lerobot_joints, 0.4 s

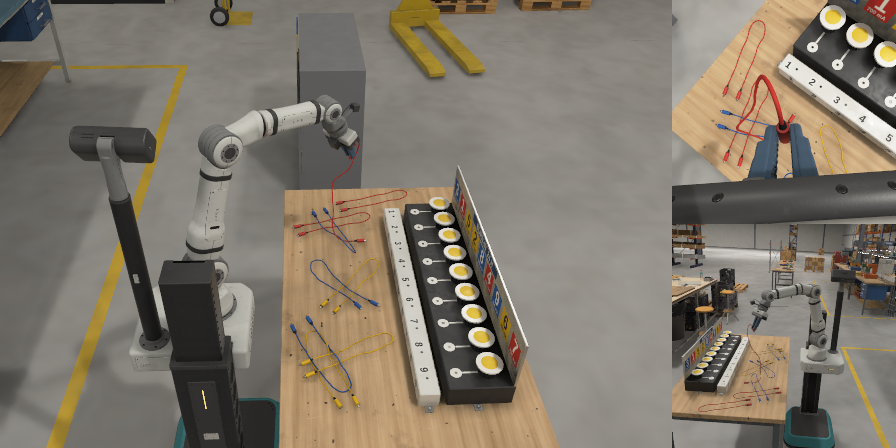R joints 53 9 88 3 55 -7, 414 -455 404, 31 -35 -88, -73 -68 1, 12. Torso joints 550. Base. Camera -1344 -326 1480, 79 -4 -62, -4 -100 1
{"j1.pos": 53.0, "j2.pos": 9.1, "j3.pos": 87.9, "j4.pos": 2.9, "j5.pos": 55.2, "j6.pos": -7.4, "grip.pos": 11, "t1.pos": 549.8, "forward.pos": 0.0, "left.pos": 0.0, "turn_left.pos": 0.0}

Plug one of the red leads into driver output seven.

{"j1.pos": 45.9, "j2.pos": -2.2, "j3.pos": 95.0, "j4.pos": -22.0, "j5.pos": 36.2, "j6.pos": 26.7, "grip.pos": 0, "t1.pos": 549.8, "forward.pos": 0.0, "left.pos": 0.0, "turn_left.pos": 0.0}
